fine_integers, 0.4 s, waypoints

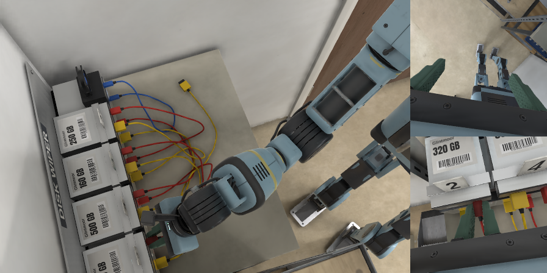R 618 -319 121, 55 -23 -80, -38 -92 1, 15. L 293 199 385, 0 0 -100, 0 -100 0, 110. Camera 598 -167 1030, -23 -27 -93, -75 66 0
61837,-31900,12121,28146,-5555,9235,1466,29288,19923,38456,31378,-1,-4,11000

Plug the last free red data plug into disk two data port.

61651,-31918,12010,28118,-5554,9298,2466,29218,19941,38454,31378,-11,1,11000
